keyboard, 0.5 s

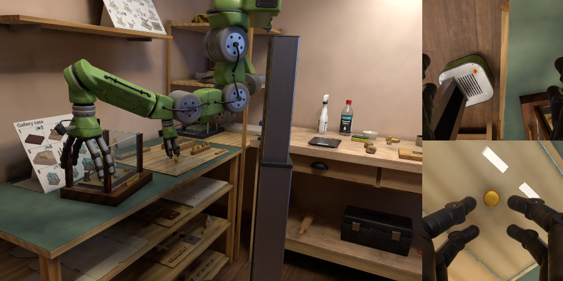R -175 473 1678, 16 98 6, 36 0 -93, 32, tips 18 -24 147, 18 24 146, -18 24 146, -18 -24 146. L -339 311 926, 0 100 0, -87 0 49, 126, tips 18 74 147, 18 -74 147, -18 -74 147, -18 74 147. Base. Camera 1356, 1 23 97, 100 -4 0

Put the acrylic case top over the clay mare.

R> a1 f13
